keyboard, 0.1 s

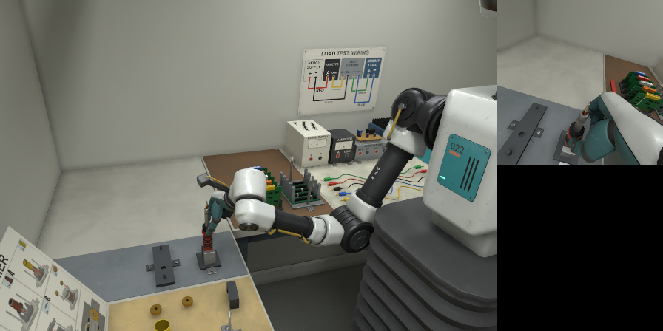R -93 584 799, -38 92 -7, -18 0 98, 15, tips 15 26 124, 16 67 126, 7 45 63, -10 42 56, -22 41 51. Base. Camera 705, 1 45 89, 100 -3 0

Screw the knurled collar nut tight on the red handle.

> w1 q11 z7 middle 0 0 3 ring 0 -1 3 little 0 0 1
